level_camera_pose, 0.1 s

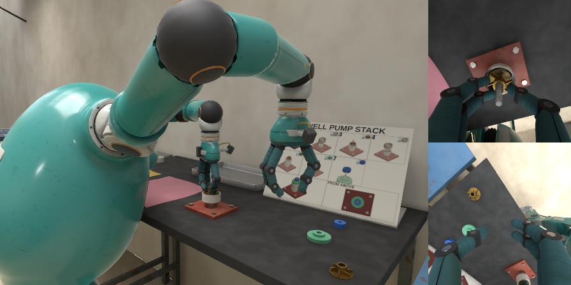R 159 185 607, 1 100 0, -97 1 -23, 39, tips 0 -29 145, 12 27 146, -12 27 146. L -12 283 906, -1 100 0, 41 1 -91, 22, tips 0 21 144, 12 -24 147, -12 -13 144. Base. Camera 356, 0 15 99, 100 -1 0
R540546402501600500403501477039t500500500i500500500m500500500 L497571477499600500541501409022t500500500i500500500m500500500 B500500500

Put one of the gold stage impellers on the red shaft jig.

R540546402501600500403501477040 L497571477499600500542501409007t500493497i500510496m500499500
